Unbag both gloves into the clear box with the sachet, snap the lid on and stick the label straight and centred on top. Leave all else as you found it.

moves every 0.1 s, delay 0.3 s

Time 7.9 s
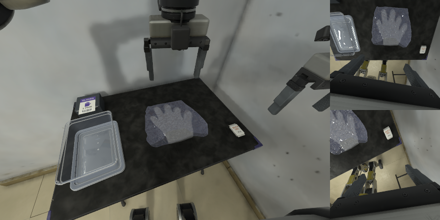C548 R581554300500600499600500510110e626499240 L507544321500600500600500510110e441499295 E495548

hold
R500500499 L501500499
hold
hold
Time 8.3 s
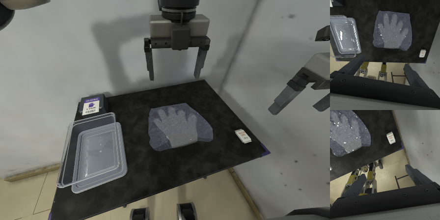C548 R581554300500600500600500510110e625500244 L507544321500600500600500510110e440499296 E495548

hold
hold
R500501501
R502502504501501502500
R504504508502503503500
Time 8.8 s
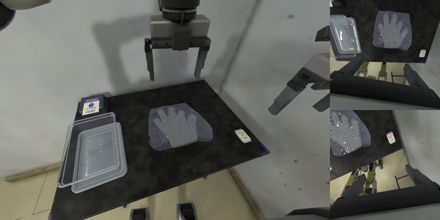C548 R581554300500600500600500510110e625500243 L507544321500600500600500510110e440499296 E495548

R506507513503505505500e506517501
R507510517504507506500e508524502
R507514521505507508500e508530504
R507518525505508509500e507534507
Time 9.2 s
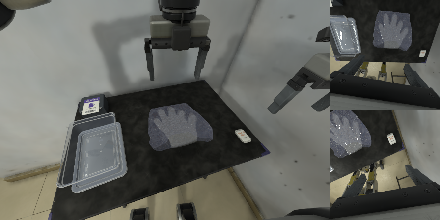C548 R582555302498600501600502508110e626502243 L507544321500600500600500510110e440499296 E495548

R506523528504508509500e506538511
R502528531504507509500e504539515
R497533534503507508500
R491536536503506507500e496544526
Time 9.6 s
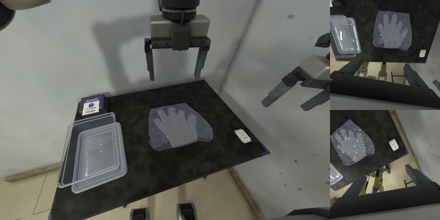C548 R585560311487599508599513498110e630514245 L507544321500600500600500510110e440499296 E495548

R484539538502504506500e491542530
R475539539502501504500e486536536
R468538539502499502500e482532538
R462535538503498500500e477528541
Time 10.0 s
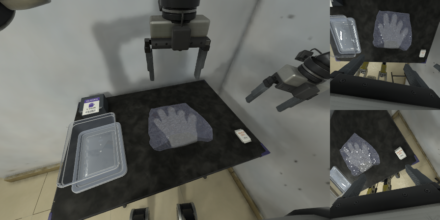C548 R584574325476596514596526489110e629532253 L507544321500600500600500510110e440499296 E495548

R457532536503496497500e473523542
R454528535504494495500e469516543
R453522533506493493500e467510541
R455517530507492492500e467504538
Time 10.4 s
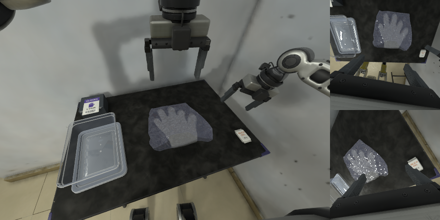C548 R571590341472595516595530490110e622547270 L507544321500600500600500510110e440499296 E495548

R458512527507492491500e467499535
R462507525508492490500e469496530
R467503521508492491500e471493526
R472500518508493492500e475494520
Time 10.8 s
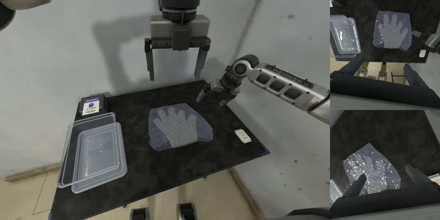C548 R552600355479596520598521501110e608552287 L507544321500600500600500510110e440499296 E495548

R478499515507495493500e479494516
R484499511505496494500e484493512
R490498507504497496500
R495498504
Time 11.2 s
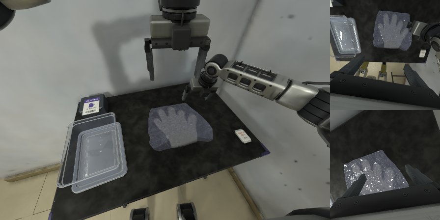C548 R537602364489595529599507514110e595549299 L507544321500600500600500510110e440499296 E495548

hold
hold
hold
R499512503500500500464 L502513500500499500493
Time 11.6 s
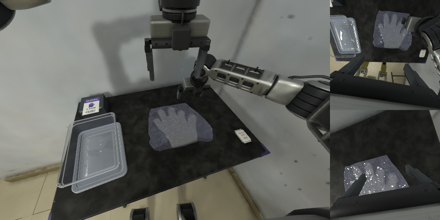C548 R532602368494594534598500519110e590548302 L507544321500600500600500510110e440499296 E495548

R498524508500500500460 L505526500500498500482
R498534512500500500460 L508539501500497500500
R498537514500500500460 L509544500500496500488
R497537513500500500460 L510548500500496500500
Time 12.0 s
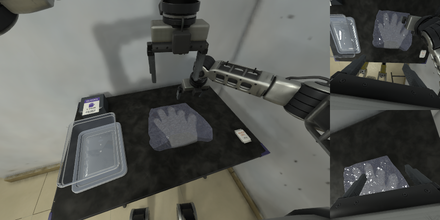C548 R532605369494594534598500519092e589548302 L508548321500600500599500511092e440500297 E495548

R497533513500500500462 L510549500500496500489e509521506
R498527511 L510550500500495500500e510521505
R499522508 L510549500500495500488e510522504
R499517504 L510549500501496499500
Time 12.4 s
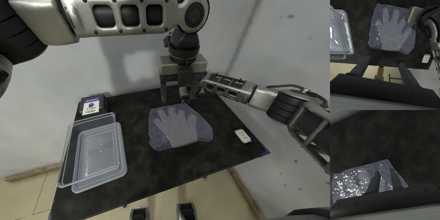C548 R530620374494594533598500519013e582555303 L512567321500600500599500516069e443509300 E495548

R499514502 L510549500501496499493
R500511501 L510549500500496500500
R501511500 L511549501500496500500
L512549502500495500500e518526498
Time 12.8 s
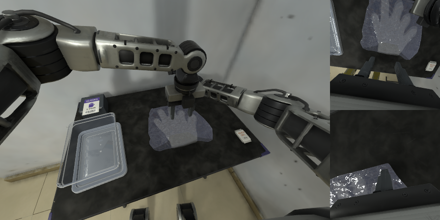C548 R530629377494594533598500519000e576559303 L516588321500600500597500523050e447519301 E495548

L513547502500495500500
L512539501500497500500
L510531501500498499500
L505518501
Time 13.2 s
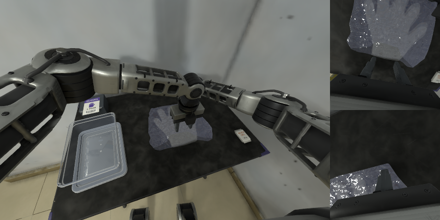C548 R530629379493594534598500519000e575559304 L521609322500600500596500530050e454531302 E495548

L502506501501499500500
hold
L500500501500500500500
R501511498 L500502501
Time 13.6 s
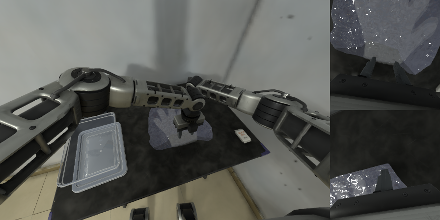C548 R530629378493594534598500519000e575559304 L524620322500600500595500532050e460540300 E495548

R501507498 L499512501
R501504498 L498522500
R501503498 L498522499
L499516500
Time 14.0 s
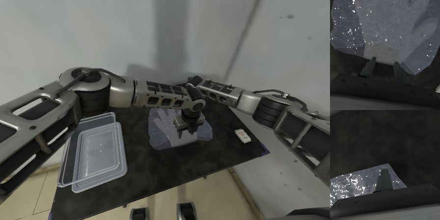C548 R530629378493594534598500519000e575559304 L524620322500600501595500532050e460540300 E495548

L499511500
L500509500
L500506500
Le503499500
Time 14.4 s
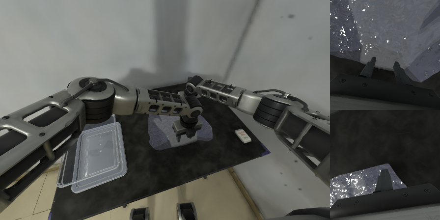C548 R530629378493594534598500519000e576559304 L524628321500600500595500532050e461545299 E495548

hold
L500504500500500500490
L500504499500500500490
L500504499499500500490
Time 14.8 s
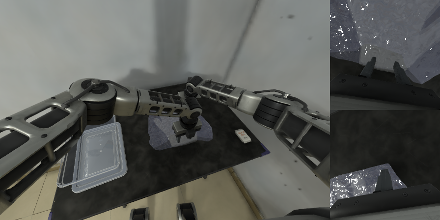C548 R530629378494594534598500519000e576559304 L524629321500600501595500532050e462545299 E495548

L500504499499500500490
L500504499500500500490
L500504499500500500490
L499504499499500500490
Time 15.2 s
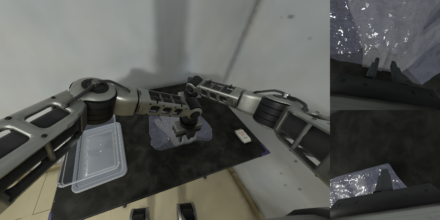C548 R530629378493594534598500519000e575559304 L524629321500600500595500532031e462545299 E495548

L499504499499500500490
L500504499500499500493
L500504499500499500494
hold
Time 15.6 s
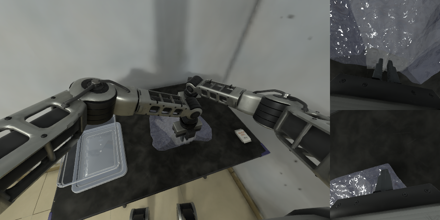C548 R530629378494594534598500519000e575559304 L524629321500600500595500532011e462545299 E495548

hold
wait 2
L500503499499500500496
L501499494
L502493488
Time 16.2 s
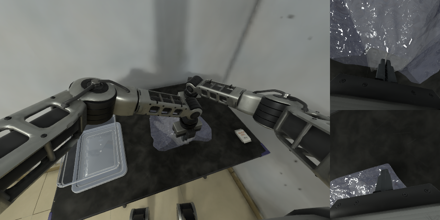C548 R530629378494594534598500519000e576559304 L524629321500600501594499533003e462545299 E495548

L505488480500501500509
L507487474
L507487468500500501509
L507484466e502485502
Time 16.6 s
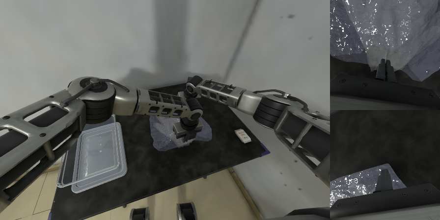C548 R530629378493594534598500519000e576559304 L524628319501600500594500533002e461544299 E495548

Re500498501 L504474469
L500463475
L497454482
L495450487
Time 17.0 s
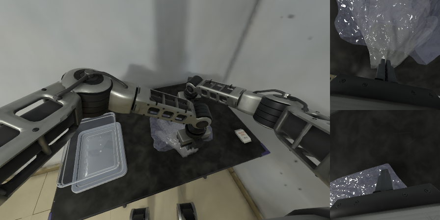C548 R530629378494594534598500519000e576559304 L527622306500600501595500533003e461539300 E495548

L493447493
L492445497e486468500
L491445499e487467498
L490446500
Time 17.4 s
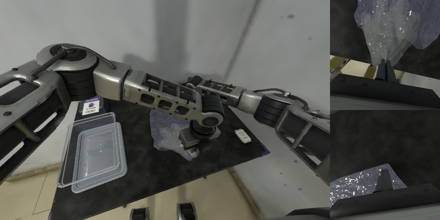C548 R530629378493594534598500519000e576558304 L527603297500600501595500533003e458528301 E495548

L484450501
L476454500
L467459499
L461464499
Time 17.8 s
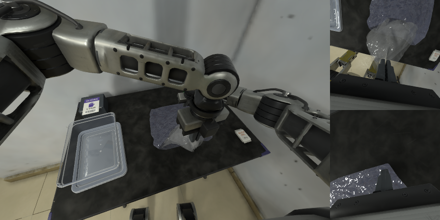C548 R530629378493594534598500519000e576558304 L523580296500600501595500533003e451514301 E495548

L456469499
L453474499e454488487
L450483498
L447491498499499500500
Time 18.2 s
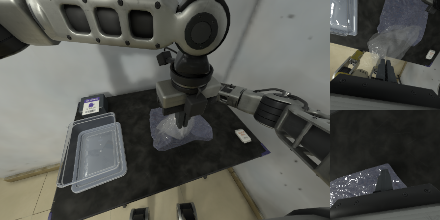C548 R530629378493594534598500519000e576558304 L510562296500600501595500533003e437506298 E495548

L445496498
L444499498
L444500498500499501500
L444500499
